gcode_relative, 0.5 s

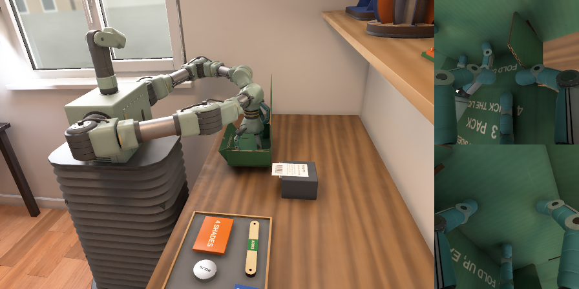R 496 177 17, 0 1 -100, -52 86 1, 89, tips 0 -53 147, 45 26 146, -46 26 147. L 534 279 85, 39 -45 -81, 19 89 -41, 31, tips 0 22 132, 21 -12 133, -20 -12 133. Base. Camera 596 -934 622, -19 87 -46, 98 18 -7

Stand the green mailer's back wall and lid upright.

T1 G91 G1 X1.1 Y0.1 Z31.4 A0.0 B0.0 C0.0 S102.0
T1 M100 (index) 1.7 0.7 -0.1
T2 G91 G1 X0.1 Y0.9 Z-1.4 A0.2 B-0.2 C-0.1 S33.5
T2 M100 (thumb) 0.0 1.8 0.8
